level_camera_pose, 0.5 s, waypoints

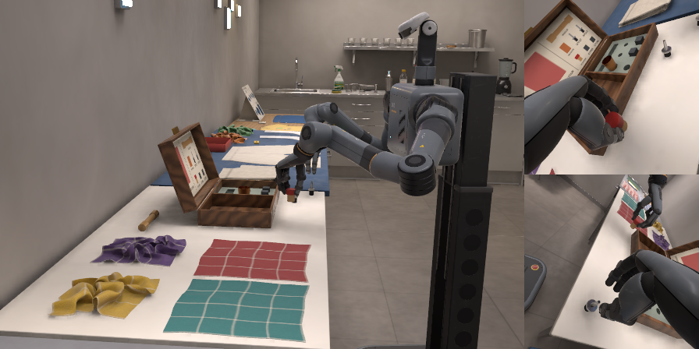R 198 463 2234, -1 100 -1, -26 -1 -97, 30, tips 17 23 123, 26 70 124, 6 70 125, -13 40 66. L 98 457 1875, 1 100 2, 74 0 -67, 24, tips 17 -25 123, 25 -65 124, 6 -65 125, -13 -42 57. Base. Camera 1415, 0 21 98, 100 -1 0
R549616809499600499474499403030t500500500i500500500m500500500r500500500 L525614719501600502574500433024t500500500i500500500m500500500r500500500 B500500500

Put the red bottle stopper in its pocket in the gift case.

R549616809499600499474499403031 L515611740501600501567500426009t500489498i500506498m500506498
